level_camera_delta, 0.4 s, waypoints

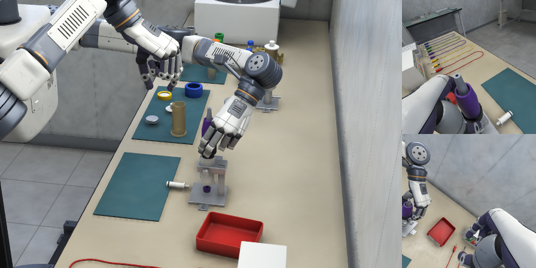R -70 522 1178, 0 100 0, 99 0 -15, 15, tips 15 26 124, 15 68 125, 6 44 74, -10 40 66, -22 39 59. L 36 752 1340, -38 91 14, 36 1 93, 36, tips 15 -20 124, 24 -71 125, 6 -71 126, -10 -41 66, -21 -39 59. Camera 897, 1 47 88, 100 -2 0

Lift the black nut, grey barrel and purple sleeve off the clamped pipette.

R500500500t500500500i500500500m500500500r500500500l501500500 L500500500500491500481t503466489i498516496m499516494r500500495l501500496
